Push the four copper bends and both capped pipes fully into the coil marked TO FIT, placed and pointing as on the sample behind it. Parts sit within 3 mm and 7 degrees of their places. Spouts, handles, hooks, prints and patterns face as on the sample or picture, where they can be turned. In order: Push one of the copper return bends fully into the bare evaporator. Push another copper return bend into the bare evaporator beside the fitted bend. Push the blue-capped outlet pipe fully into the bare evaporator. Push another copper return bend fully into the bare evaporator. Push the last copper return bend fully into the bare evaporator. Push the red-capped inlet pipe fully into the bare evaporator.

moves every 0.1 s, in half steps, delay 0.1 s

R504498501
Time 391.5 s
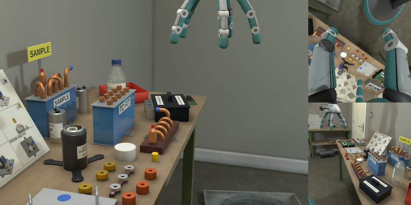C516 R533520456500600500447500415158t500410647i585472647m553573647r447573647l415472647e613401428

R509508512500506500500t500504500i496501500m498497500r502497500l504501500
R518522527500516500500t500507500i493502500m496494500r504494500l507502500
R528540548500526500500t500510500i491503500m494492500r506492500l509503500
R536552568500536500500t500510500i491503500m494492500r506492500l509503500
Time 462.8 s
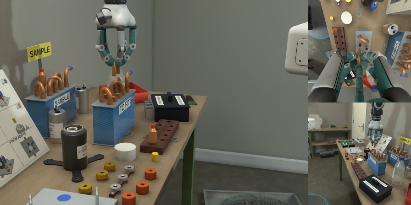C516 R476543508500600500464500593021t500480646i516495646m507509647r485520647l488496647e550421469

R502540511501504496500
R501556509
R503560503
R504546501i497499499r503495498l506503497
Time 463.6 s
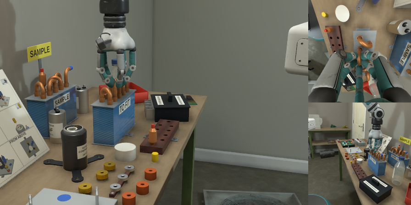C516 R476559510502600501465500594020t500480646i516495646m507509647r485519647l488496647e543429473

hold
Rt500505498i495499498m494495496r504494497l507504496
Rl508504495
Rt500504498m495495496r503495497l506503496
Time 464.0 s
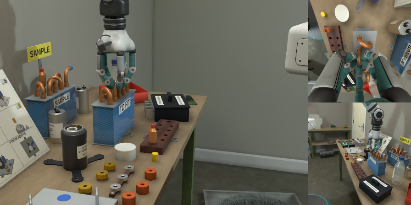C516 R476559510502600501465500594021t500480646i517495646m507508647r485519646l487495647e543430473

R504498501t500501499i499500499m498498499r501498499l502501499
Rt500499500i501500500m500501500r500501500l499500500
Rt500499500m500501500r499501500l499500500
R503498499t500499500i501499500m500501500l499500500
Rt500499500i501499500m500501500r499501500l499500500
Rt500497500i503498500m502503500r498503500l497499500
Rt500495500i506498500m504506499r497504500l494498499
R502496501m505508499l491497499
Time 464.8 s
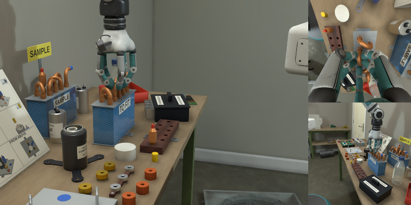C516 R476559510502600501465500594029t500476646i520494646m509512647r483523646l484494646e543430473

R504490501t500499500m505508500r500501500l492498500
R504484501i499500501m499499501l501501501
R504482501t500504501i496501501r503496500l503501501
R504482501499500502500m497496500l504502500
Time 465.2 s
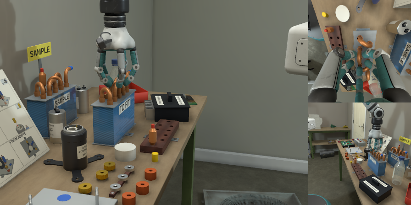C516 R476557510501600501465500594032t500476646i522493647m511515647r483523646l480493647e544428473

R504484501499498502500t500504500i494502499m496495499r503496500l505502499
R504488501t500506500i494502500m496495500r503496500l505502500
R504492501499498502500i494502500r503496500l505501500
Rt500505500i495501500m497495500r503496500l505501500
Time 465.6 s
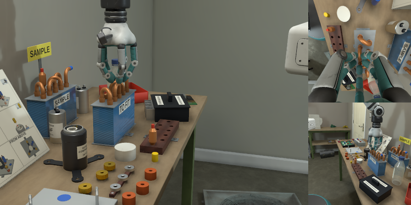C516 R476554510500600500464500593020t500482647i516495647m507510647r486518647l485495647e546427472

Rt500506500i494502499m496495499r503496500l505502500
R502502501t500506500i494502500m496494502r503496500l505502500
R502504501t500506500i494502500m496494502r503496500l505502500
R503508499t500506499i493503500r503496500l507502501
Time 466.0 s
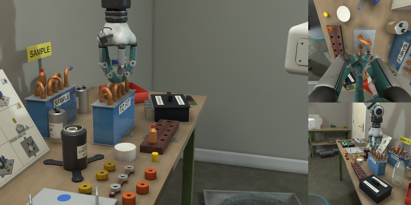C516 R476555510500600500464500593009t500488648i511496648m504507651r490514647l490497647e545427473

R503512499t500507499i492503501r503496500l507502502
R504516499t500507498i494502499r504495499l507501500
R504522499t500503498i496501496r505494499l504500498
R504530499r505494499
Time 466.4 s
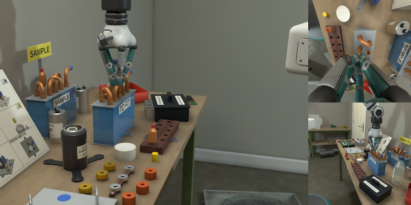C516 R476557510500600500464500593006t500489649i510497652m502506650r491512648l492499650e545428473

R504534499r505493498
R506536500r507491500
R509538499t500509495i484505492m493489493r508489492l513503493
Rt500510495i484506493
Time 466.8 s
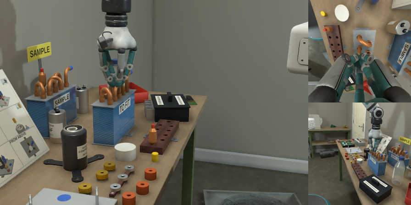C516 R476557510499600501464499593005t500487649i512496650m503505650r492510652l492497649e544429473

Ri484506493l512504494
hold
R510536497
R508526496
R506514496t500508496i488504494m495492496r506492495l510503495
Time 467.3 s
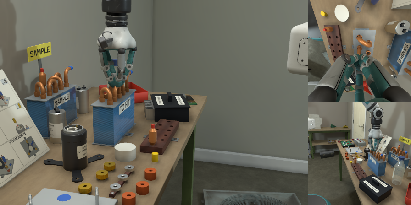C516 R476557510499600501464499593004t500487648i511497651m502504650r492510648l492498650e544429473

R505502498t500503499i495501498m498497499r502497498l504501498
R503490497t500499500i501500500m501500501r501500500l500500499
R503472497t500498500i502500498m501501500r500500499l499499498
R505456498500496500500t500498500i503500498m505507500r500500499l496498498
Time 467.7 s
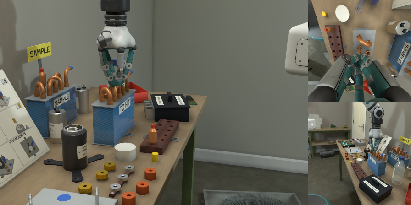C516 R476556510500600500464500593006t500487648i512496651m502505650r491512649l491498650e545427472

R511452493500478500500t500496499i503499497m506507497r499502498l494498498
R517458489500458500500t500494498i505499497m509512499r498504498l492497498
R528474476500444500500t500492499i507498498m508510499r496506499l491497500
R540492465500438500500t500491499i508497499m507509499r495507499l490497500
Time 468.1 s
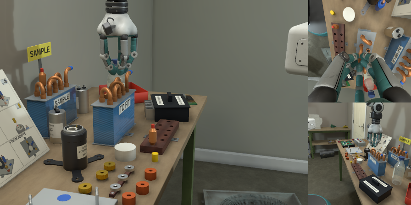C516 R478547508500600500445500584018t500482647i516495647m509513647r490514647l485495646e550421469

R546508459500438500500t500495500
R546516459500438500500r498502500
R544526460498438499500
R543532462498438499500
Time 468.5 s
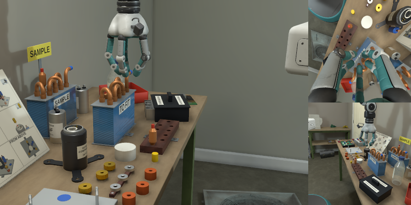C516 R487549499500600500413499549032t500475647i522493647m514519646r486519646l477493647e554416466

R540540465500438500500
R537546466500436500500
R536548468500436500500
R536550468500438500500
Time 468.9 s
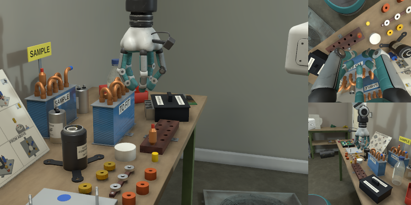C516 R495559491500600500400500504032t500475647i523492647m514519646r485519647l477493647e553416464

R533552471500444500500
R527552478500452500500
R517546487500470500500
R508538494
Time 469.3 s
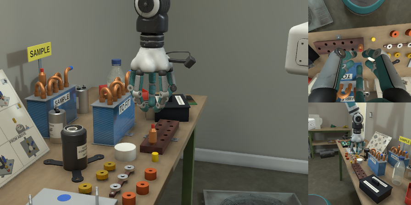C516 R501570486500600500406500466032t500475647i523492647m514519646r485519647l477493647e548420465

R505522498
R504508499
hold
R502500501
